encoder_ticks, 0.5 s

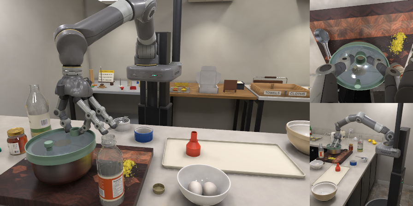R joints -24 58 -39 70 17 71 -130, 759 29 167, 6 -1 -100, -5 100 -1, 29, tips 0 -30 176, 30 127 155, 0 23 177, -30 127 155. Torso joints 931. Base. Camera 1283 506 445, -90 -33 -28, -35 94 0
1775,2704,1605,2848,2244,2857,565,29,0,-30,176,30,127,155,0,23,177,-30,127,155,931,0,0,2048

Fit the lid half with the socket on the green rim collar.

1775,2704,1605,2848,2244,2857,565,47,0,-42,175,30,127,154,0,28,176,-30,126,155,931,0,0,2048
